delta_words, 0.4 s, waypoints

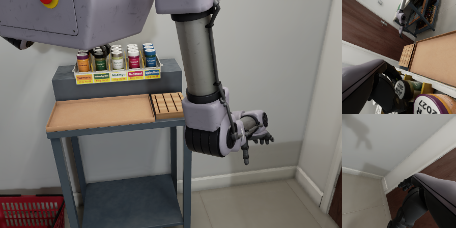R 284 624 924, 27 96 5, 55 -20 81, 96, tips 15 -12 123, 26 105 124, 5 106 125, -16 106 122, -40 102 103. L -323 374 1334, 14 92 36, -94 0 35, 45, tips 14 -16 125, 23 -76 125, 5 -75 126, -12 -43 56, -28 -41 51. Base. Camera 1365, -1 45 89, 100 2 0

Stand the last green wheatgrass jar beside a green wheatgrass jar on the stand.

L up 6 near 1 open 11t500506500i501494500m500492500r500501503l500501502 B500500500
